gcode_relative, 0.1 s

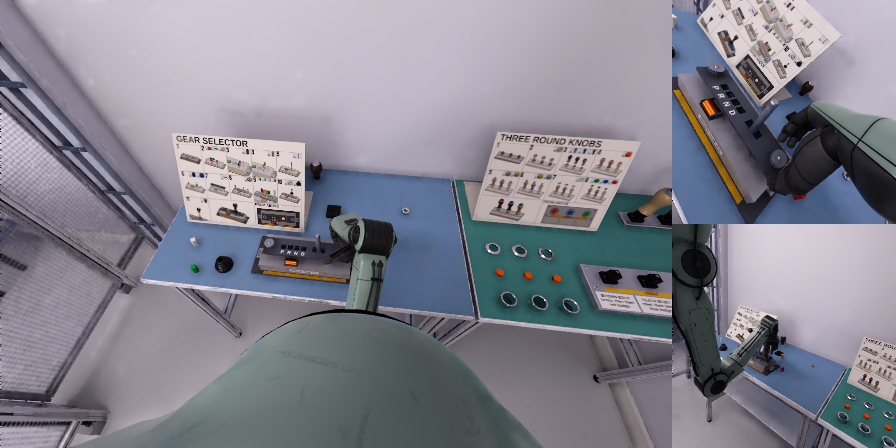R 514 33 945, 0 0 -100, 91 41 0, 55, tips 19 20 149, 30 93 150, 8 94 150, -13 48 80. Base. Camera 102 8 1647, 58 6 -81, 11 -99 0

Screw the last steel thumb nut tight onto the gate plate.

G91 G1 X0.1 Y0.0 Z-1.9 A0.0 B0.0 C0.0 S38.8
M100 (thumb) 0.0 1.6 0.0
